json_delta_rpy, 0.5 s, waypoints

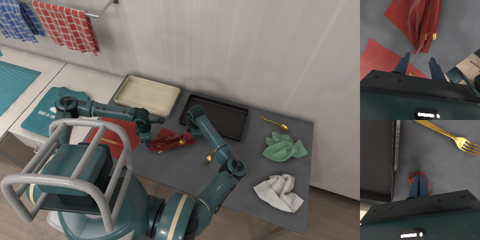R 532 -128 48, 0 -1 -100, -89 -45 0, 2. L 421 85 77, 1 0 -100, -90 -43 -1, 50. Base. Camera -62 -287 1122, 52 21 -83, 34 -94 -3

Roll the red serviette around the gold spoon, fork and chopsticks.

{"right": {"position": {"x": 15.7, "y": 38.8, "z": 23.8}, "rotation": {"roll": 0.0, "pitch": 0.1, "yaw": 9.5}, "grip": 0.00}, "left": {"position": {"x": -5.7, "y": 13.6, "z": -0.6}}, "base": {"forward": 0.1, "left": -0.1, "turn_left": 0.0}}
